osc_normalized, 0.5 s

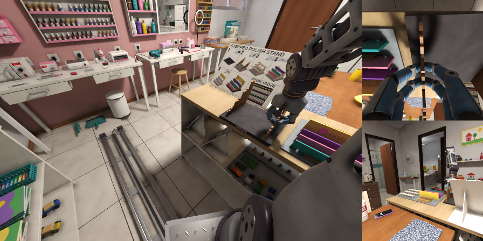R 661 -288 74, 17 -33 -93, 85 53 -4, 0, tips 18 -7 145, 18 8 146, -18 8 145, -18 -7 146. Base. Camera 333 178 407, 75 -11 -66, -14 -99 0

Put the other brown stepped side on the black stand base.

[-0.014, -0.012, -0.042, 0.016, -0.032, -0.001, 1.00, 0.000, 0.000, 0.000, 0.000, 0.000, 0.000, 0.000, 0.000, 0.000, 0.000, 0.000, 0.000, 0.000, 0.000, 0.000]
